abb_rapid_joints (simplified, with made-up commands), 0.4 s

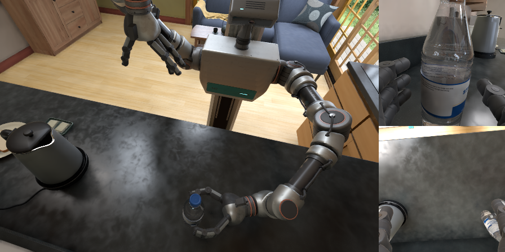R joints -26 147 51 68 -45 112 115, 483 -280 369, 0 0 -100, 0 100 0, 126, tips 0 -76 145, 23 102 129, 0 74 147, -23 102 129. L joints 100 16 -118 55 -138 -38 -24, 779 -42 90, 36 -93 0, -93 -36 0, 88, tips 0 56 146, 23 -49 147, 0 -49 147, -23 -49 147. Torso joints 571. Camera 928 -48 677, -62 -13 -77, -25 97 4
T_ROB_R: MoveAbsJ [-26.3,146.8,51.0,67.7,-45.1,112.2,115.2], v10, fine, tool0;
T_ROB_R: g_MoveTo 126.1;
T_ROB_R: Set_thumb [0.0,-75.5,145.0];
T_ROB_R: Set_index [23.0,102.3,129.1];
T_ROB_R: Set_middle [0.0,73.6,146.7];
T_ROB_R: Set_ring [-23.0,102.3,129.1];
T_ROB_L: MoveAbsJ [99.6,16.0,-118.1,54.6,-137.9,-37.9,-24.1], v10, fine, tool0;
T_ROB_L: g_MoveTo 87.5;
T_ROB_L: Set_thumb [0.0,56.1,145.7];
T_ROB_L: Set_index [23.0,-49.1,146.9];
T_ROB_L: Set_middle [0.0,-49.1,146.9];
T_ROB_L: Set_ring [-23.0,-49.1,146.9];
Set_torso [570.5];

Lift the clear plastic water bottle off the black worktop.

T_ROB_R: Set_thumb [0.0,-75.3,145.1];
T_ROB_R: Set_index [23.0,102.1,129.2];
T_ROB_R: Set_ring [-23.0,102.1,129.2];
T_ROB_L: MoveAbsJ [99.5,15.8,-118.0,54.4,-137.8,-37.6,-24.1], v10, fine, tool0;
T_ROB_L: g_MoveTo 68.6;
T_ROB_L: Set_thumb [0.0,45.9,145.7];
T_ROB_L: Set_index [23.0,-43.5,146.9];
T_ROB_L: Set_middle [0.0,-43.5,146.9];
T_ROB_L: Set_ring [-23.0,-43.5,146.9];
